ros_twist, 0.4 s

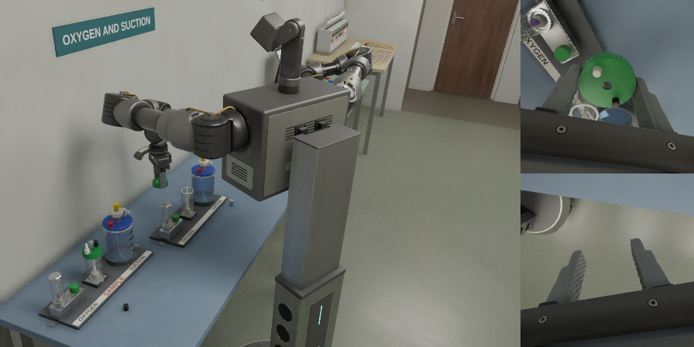R 359 -399 284, 0 0 -100, 75 -66 0, 52. L 553 144 187, 0 0 -100, 98 -21 0, 58. Base. Camera -844 939 1052, 65 -61 -46, -67 -74 6

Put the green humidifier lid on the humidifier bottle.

right_twist: {linear: {x: 0.000, y: 0.000, z: 0.000}, angular: {x: 0.00, y: 0.00, z: 0.00}}
right_gripper: {position: 0.052}
left_twist: {linear: {x: -0.062, y: -0.173, z: 0.010}, angular: {x: 0.00, y: 0.00, z: 0.00}}
left_gripper: {position: 0.049}
cmd_vel: {linear: {x: 0.000, y: 0.000}, angular: {z: 0.000}}
